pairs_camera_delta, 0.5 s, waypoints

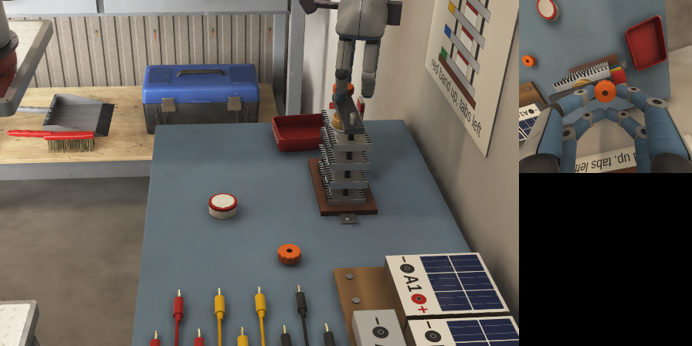R 143 -127 1037, -1 84 54, 21 -53 82, 24, tips 19 -20 147, 18 20 146, -18 6 142, -18 -7 142. Camera 1455, 1 -84 -54

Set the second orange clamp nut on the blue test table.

position x=-6 y=-10 z=+14 rotation rx=+0.7 ry=-54.1 rz=-35.1 grip=-14 thumb thumb_x=+0 thumb_y=+9 thumb_z=-4 index index_x=+1 index_y=-11 index_z=-3 middle middle_x=+0 middle_y=+3 middle_z=+1 ring ring_x=+0 ring_y=-3 ring_z=+1
